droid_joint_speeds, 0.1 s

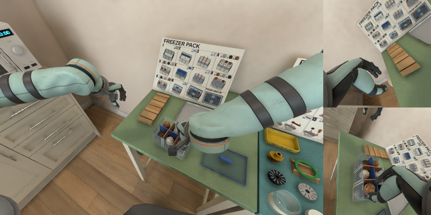R joints 125 40 -110 131 -138 63 -88, 375 -2 97, -8 -3 -100, 92 37 -9, 18, tips 12 19 105, 13 61 105, 5 37 57. L joints 68 86 -53 129 88 -84 88, 473 262 153, 0 0 -100, -100 3 0, 29, tips 12 -19 104, 20 -60 105, 6 -60 105. Torso joints 234. Base. Camera 148 18 499, 67 15 -72, 19 -98 -2

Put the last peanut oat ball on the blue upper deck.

[0.30, 0.16, -0.02, 0.03, 0.44, -0.15, -0.10, 0.70, 0.000, -0.046, 0.000, 0.001, 0.025, -0.001, 0.000, 0.000, 0.000, 0.29, -0.60, -0.22, 0.20, -0.03, -0.56, 0.73, 0.64, 0.000, 0.000, 0.000, 0.000, 0.000, 0.000, 0.000, 0.000, 0.000, 0.024, 0.000, 0.000, 0.00]
